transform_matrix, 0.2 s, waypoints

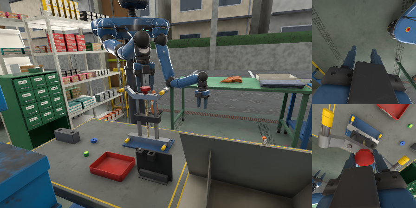R 747 -97 1048, 1 0 -100, -1 -100 0, 52. L 473 397 800, 3 2 -100, -89 -46 -3, 44. Base. Camera 1529 -275 1231, -91 27 -31, 29 95 -4
right matrix: 1.000 -0.010 0.006 0.747 -0.010 -1.000 0.004 -0.097 0.006 -0.004 -1.000 1.048; gripper: 0.052
left matrix: 0.459 -0.888 0.026 0.473 -0.888 -0.459 0.016 0.397 -0.002 -0.031 -1.000 0.800; gripper: 0.044
base: 0.000 0.000 0.000

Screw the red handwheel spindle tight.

right matrix: 0.886 -0.463 -0.003 0.740 -0.463 -0.886 0.001 -0.094 -0.003 0.001 -1.000 1.048; gripper: 0.043
left matrix: 0.459 -0.888 0.029 0.471 -0.888 -0.459 0.015 0.397 0.000 -0.033 -0.999 0.801
base: 0.000 0.000 0.001
